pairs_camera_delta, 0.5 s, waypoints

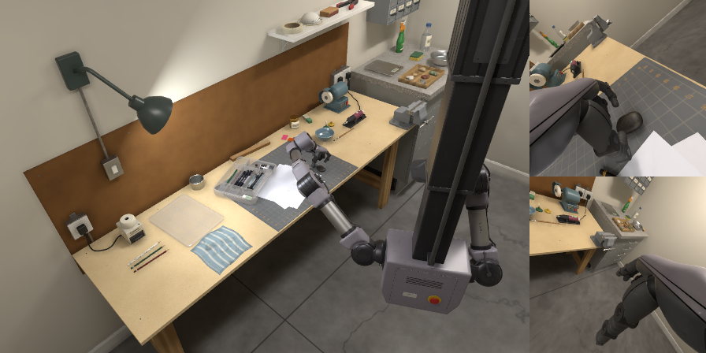R 824 -215 1644, 7 78 63, 27 -62 74, 96, tips 15 -12 123, 26 105 124, 5 106 125, -16 106 122, -40 102 103. L 291 -63 2052, 6 78 63, -75 45 -48, 29, tips 16 -16 108, 24 -76 110, 5 -44 75, -11 -40 66, -27 -38 59. Base. Camera 1293, -7 -78 -63

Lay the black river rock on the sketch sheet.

R: position x=+0 y=+0 z=+0 | L: position x=+4 y=+22 z=+17 rotation rx=+0.0 ry=+0.4 rz=+0.3 thumb thumb_x=+0 thumb_y=+0 thumb_z=+0 index index_x=+0 index_y=+1 index_z=+0 middle middle_x=+0 middle_y=+0 middle_z=+1 ring ring_x=+0 ring_y=+0 ring_z=+0 little little_x=+0 little_y=+1 little_z=+0 | base forward=+0 left=+0 turn_left=+0.0
